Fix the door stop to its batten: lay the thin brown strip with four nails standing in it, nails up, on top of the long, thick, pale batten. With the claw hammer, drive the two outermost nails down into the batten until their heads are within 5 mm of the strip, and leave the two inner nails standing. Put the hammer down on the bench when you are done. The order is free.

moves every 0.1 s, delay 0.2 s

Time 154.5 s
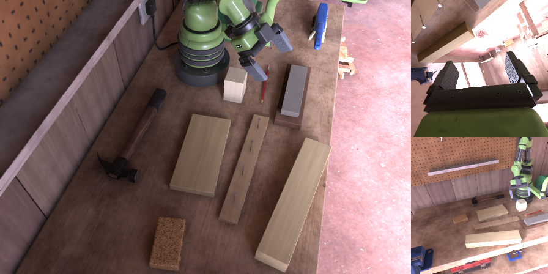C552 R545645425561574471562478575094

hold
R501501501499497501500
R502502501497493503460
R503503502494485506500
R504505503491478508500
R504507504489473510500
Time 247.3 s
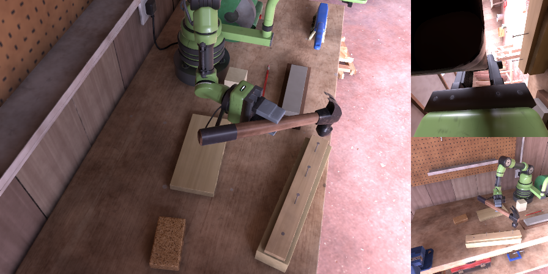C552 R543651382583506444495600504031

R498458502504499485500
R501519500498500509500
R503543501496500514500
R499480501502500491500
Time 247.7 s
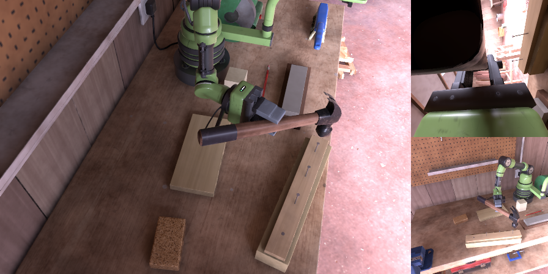C552 R544655382582510444489599502031

R498458502504499485500
R501519500498500509500
R503543500496499514500
R499481500501499491500
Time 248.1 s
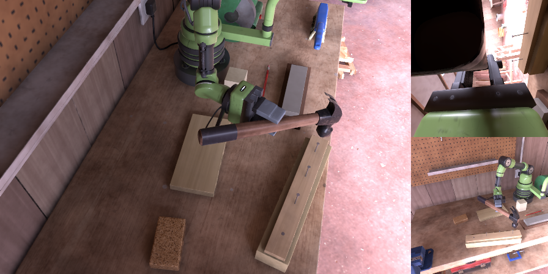C552 R544655382582510444489599503031

R498458502504499485500
R501519500498500509500
R503542501496500514500
R499480500502500491500
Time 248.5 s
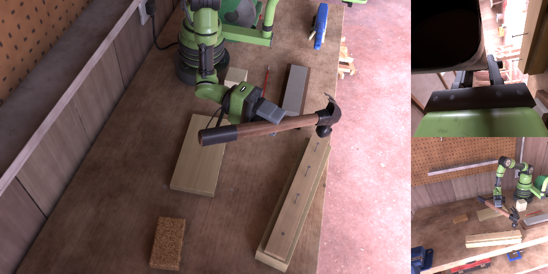C552 R544651382583506444495600503031

R496423502507499472500
R495422501507499474500
hold
R499484500
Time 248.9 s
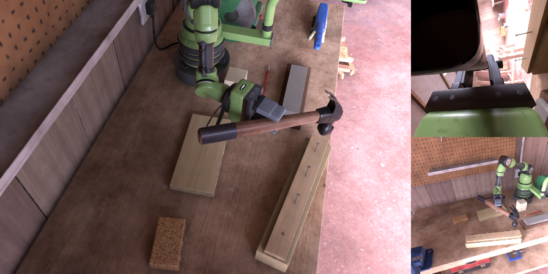C552 R543640383583496445510599508031

hold
hold
R504563499494501521500
R506607500489500536500
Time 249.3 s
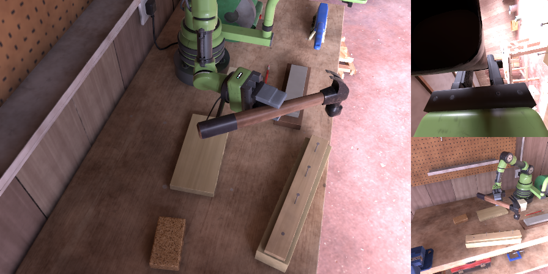C552 R543638383583495445511599508031

R503552502495499516500
R498465503503498485500
R499484503502499495500
R503543500496500515500
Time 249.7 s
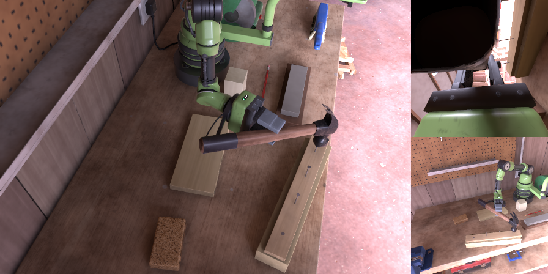C552 R544650383583504445497600504031

R502521501498500506500
R498455501504499482500
R499483502502499495500
R502543500496500515500
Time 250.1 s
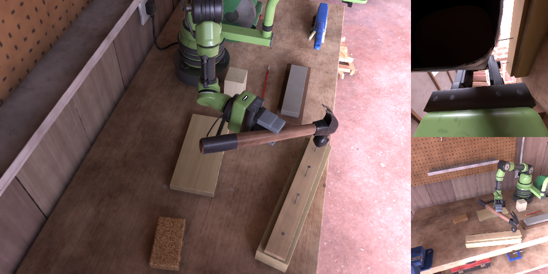C552 R544654383583507445493600503032

R502521501498500506500
R498454501504499483500
R499482502502499496500
R502542500496500515500
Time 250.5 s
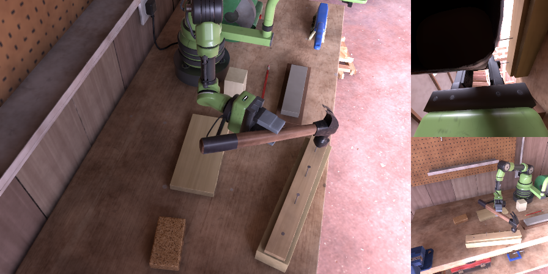C552 R544654383583507445493600503031

R502520501498500506500
R498454501504499482500
R499482502502499495500
R502542500496500515500
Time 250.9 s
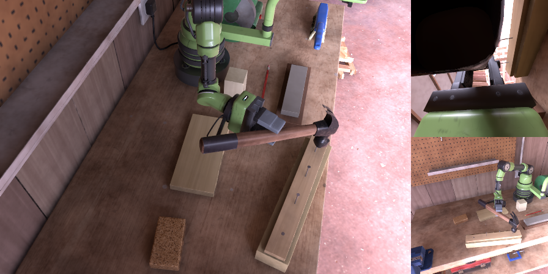C552 R544654383583507445493600503032

R502521500498500506500
R498454501504500482500
R499482501502500495500
R502542500496500515500
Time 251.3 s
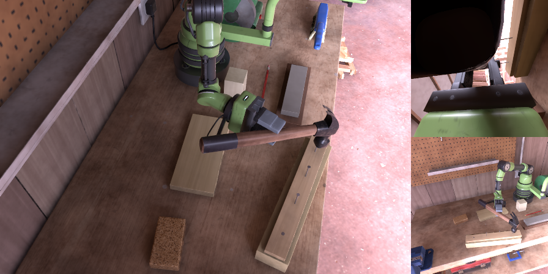C552 R544654383583507445493600503032

R502520500498499506500
R498454501504499482500
R499482501502499495500
R502542500496500514500
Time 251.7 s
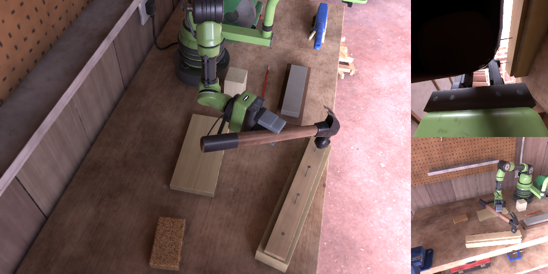C552 R544654383583508445493600503032

R502521501498500505500
R498455501504500482500
R499482501502500495500
R502543500495500515500
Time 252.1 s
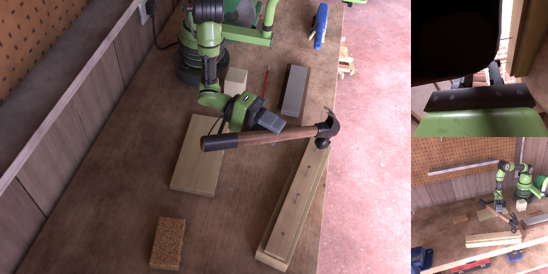C552 R545655383583508445493600503032

R502521500498499506500
R497455501504499482500
R499482501502499495500
R502542500495500515500
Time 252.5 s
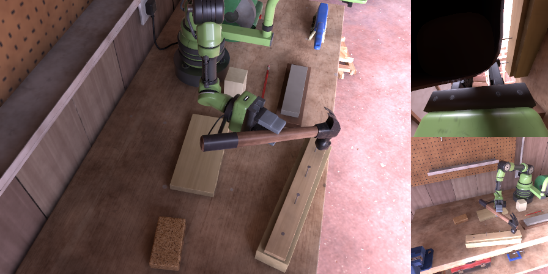C552 R544651383583505445497600504031

R502521501498500505500
R497444501505500478500
R495417502508498471500
R496435500505499477500
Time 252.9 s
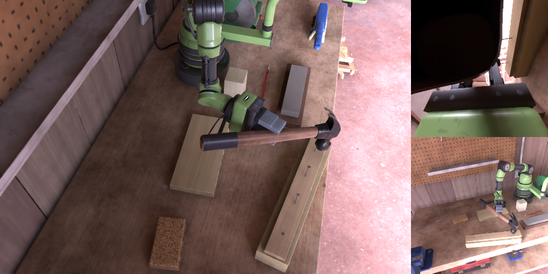C552 R544649383583503444499600505031

hold
hold
R500496499500500497500
hold
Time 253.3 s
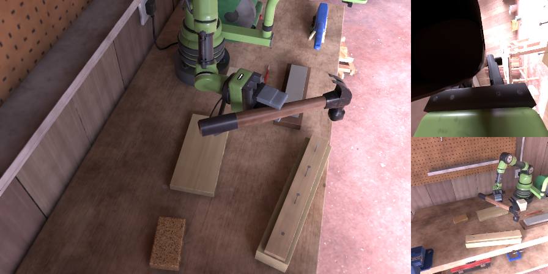C552 R544639383583494445512599508031

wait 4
R500498499
hold
hold
hold
R501560500493497519500
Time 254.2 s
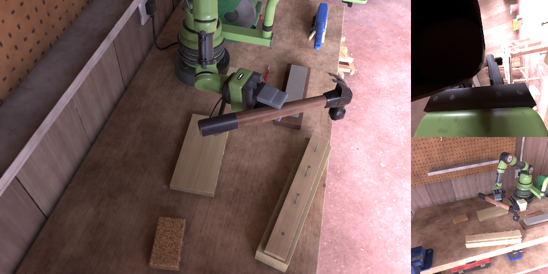C552 R544638383584494445513599508031

R501608501488494535500
R498557504493493517500
R494462505502495484500
R497474503502498491500
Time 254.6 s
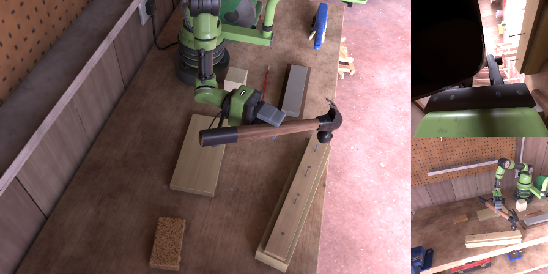C552 R544658383586507450491600500032

R502542500496500514500
R502528501498500508500
R498456502504499483500
R498473502503499491500
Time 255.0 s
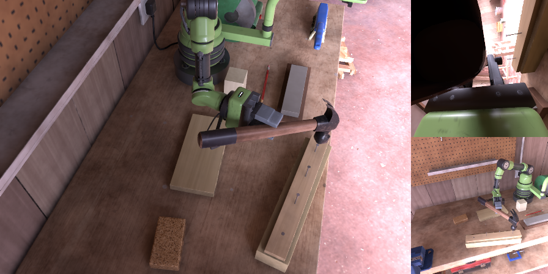C552 R543659383586508450490599499031

R502542499496500514500
R502528500498500508500
R498455501504500483500
R498473502503500491500
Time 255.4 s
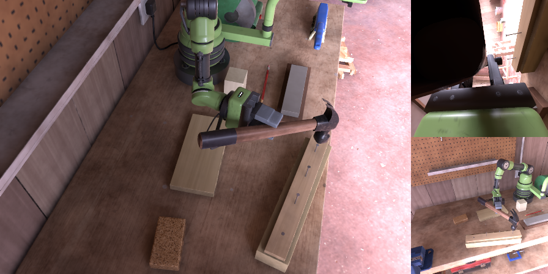C552 R543658383586507450491600500031

R502541500496501513500
R502528500497500508500
R497448501504499481500
R495412502508498470500
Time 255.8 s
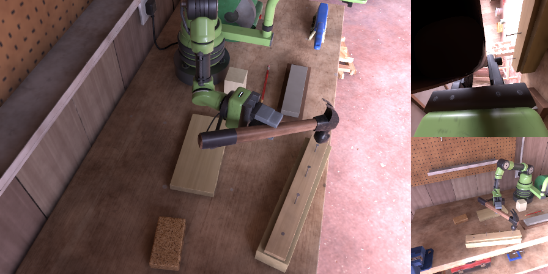C552 R544658384586507449491600499031

R495430502506499475500
R498469502
hold
hold
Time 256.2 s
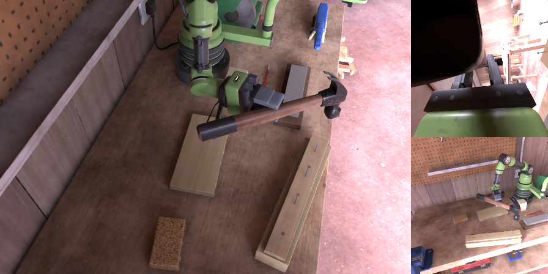C552 R542638384586490450514599506031

hold
R505565498495501521500
R507611498491502537500
R503555500497501517500
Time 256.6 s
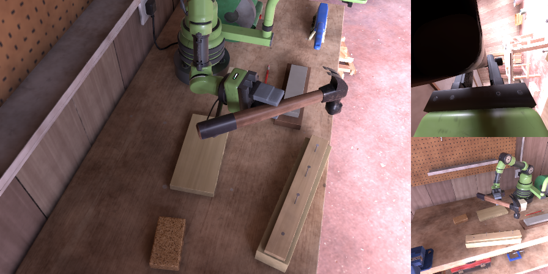C552 R542641384586493450511599504031

R497465503504499486500
R498482502503500493500
R503545500496501515500
R502522500498500506500
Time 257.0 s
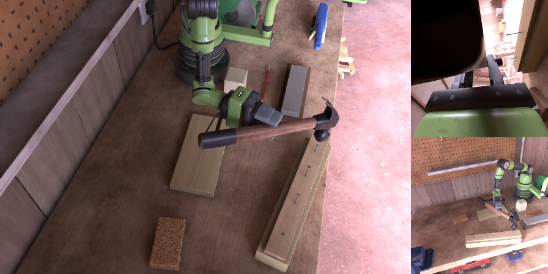C552 R543651384586503449498600503031

R498454502504499482500
R498479501502499493500
R502544500496500515500
R502521500498500506500
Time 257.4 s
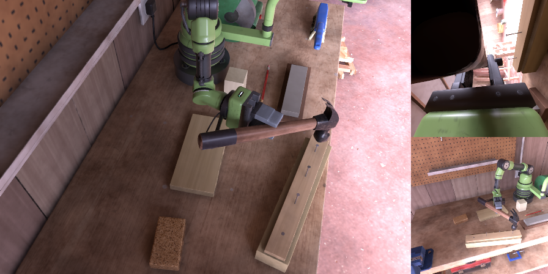C552 R543649384586500449501600503031

R498454502504500482500
R499479501502500493500
R502544499496501515500
R502521500498500506500
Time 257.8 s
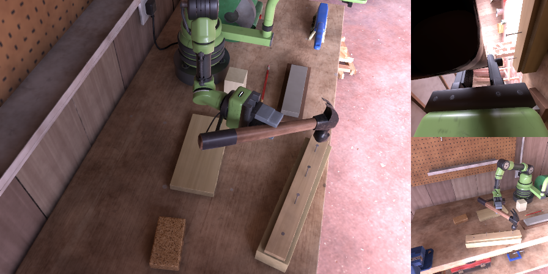C552 R543651384586503448499600503031

R497443501505499478500
R494413503508498470500
R495434502506499476500
R498472501
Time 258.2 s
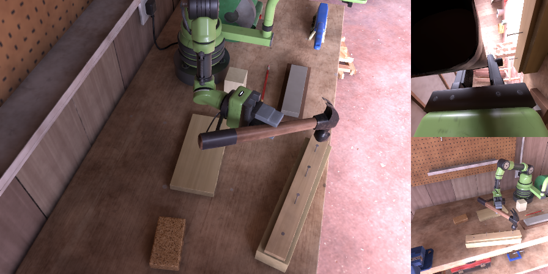C552 R543644384586496448507600505031

hold
hold
hold
R505565498494501522500
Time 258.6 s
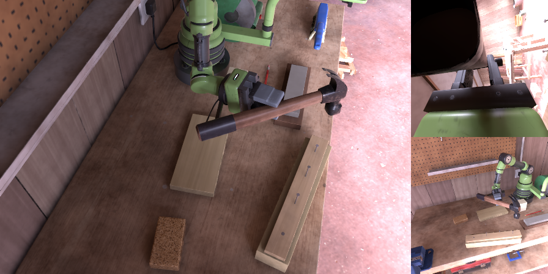C552 R542638384585490448516599507031

R508610498490502538500
R505554501496501518500
R498465503504499486500
R499482502503500493500
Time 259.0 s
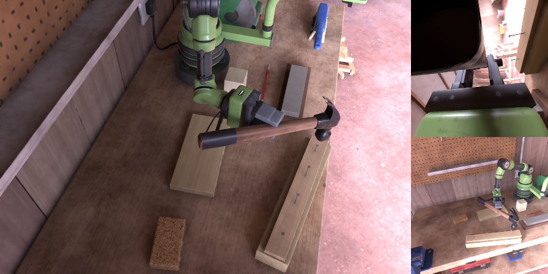C552 R544659383584509447490599500031

R502545500496501514500
R502522500498500506500
R497455502504499483500
R499480501502499493500
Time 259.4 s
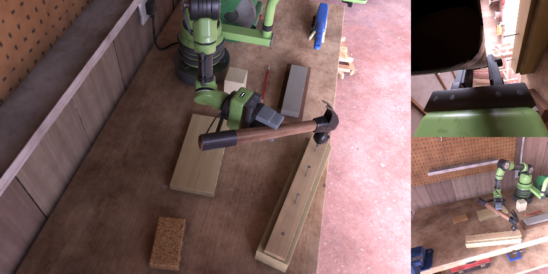C552 R544658384584507447492600501031

R502543500496501514500
R502521500498500506500
R498454501504499483500
R499480501502499493500
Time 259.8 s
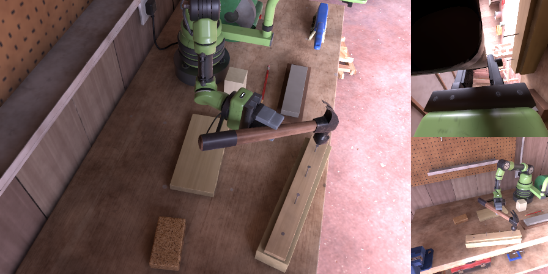C552 R544660383584508446490600500031

R502544500496501515500
R502522500498500506500
R497443501505499479500
R494414502508498470500
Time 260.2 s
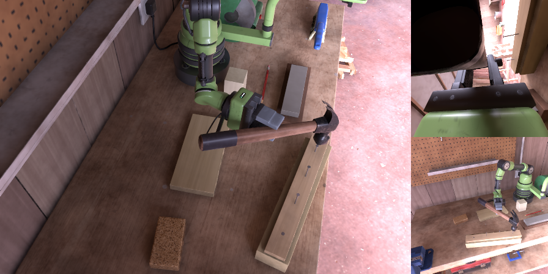C552 R544660383584509446490599500031

R495435502506499476500
hold
hold
hold
